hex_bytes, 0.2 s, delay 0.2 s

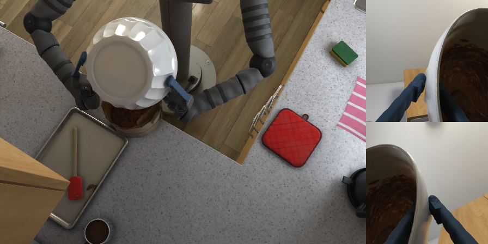R -291 894 446, 25 -95 20, -97 -24 11, 5. L -45 896 373, -23 -97 9, -89 25 39, 6. Camera 2120, 0 97 26, 100 0 0

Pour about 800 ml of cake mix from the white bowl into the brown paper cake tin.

8137FA7F780B8397F5FFE8218017F37FF83A80FFFC
